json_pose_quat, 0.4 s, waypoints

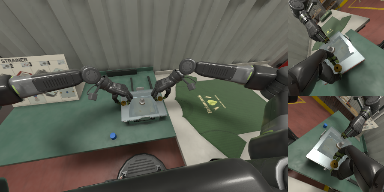R 409 -165 109, 0 0 -100, 3 100 0, 33, tips 15 23 124, 24 71 125, 6 71 125, -10 40 66, -21 39 59. L 411 52 109, 0 1 -100, 2 100 1, 33, tips 15 -23 124, 24 -71 126, 7 -71 125, -10 -40 66, -21 -39 59. Base. Head -9 49. Camera 78 -13 554, 63 -10 -77, -16 -99 0
{"right": {"position": [0.409, -0.165, 0.109], "rotation": [0.001, 0.016, 1.000, 0.001], "gripper": 0.033, "thumb": [0.015, 0.023, 0.124], "index": [0.024, 0.071, 0.125], "middle": [0.006, 0.071, 0.125], "ring": [-0.010, 0.040, 0.066], "little": [-0.021, 0.039, 0.059]}, "left": {"position": [0.411, 0.052, 0.109], "rotation": [0.001, -0.012, -1.000, -0.003], "gripper": 0.033, "thumb": [0.015, -0.023, 0.124], "index": [0.024, -0.071, 0.126], "middle": [0.007, -0.071, 0.125], "ring": [-0.010, -0.040, 0.066], "little": [-0.021, -0.039, 0.059]}, "base": [0.000, 0.000, 0.000], "head": [-0.157, 0.864]}

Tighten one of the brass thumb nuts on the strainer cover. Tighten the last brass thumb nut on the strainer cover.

{"right": {"position": [0.409, -0.164, 0.109], "rotation": [0.004, -0.261, 0.965, 0.000], "thumb": [0.014, 0.023, 0.124]}, "left": {"position": [0.410, 0.052, 0.109], "rotation": [0.002, 0.258, -0.966, -0.003], "little": [-0.022, -0.039, 0.059]}}
